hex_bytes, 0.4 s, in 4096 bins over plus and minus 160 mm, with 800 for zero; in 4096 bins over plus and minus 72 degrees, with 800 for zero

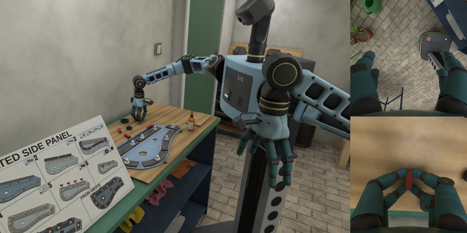R -185 591 1370, 0 100 0, -40 0 -92, 6, tips 19 -10 130, 19 13 130, -19 10 131, -19 -12 130. L 218 320 503, 0 100 0, -29 0 96, 112, tips 19 66 131, 19 -66 131, -19 -66 131, -19 66 131. Base. Camera 1444, 2 38 92, 100 -5 0

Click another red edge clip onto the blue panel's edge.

8D09786697FF800671FFF800800800800800800800800800800800800800800800800800800000800800800800800800800800800800800800800800800
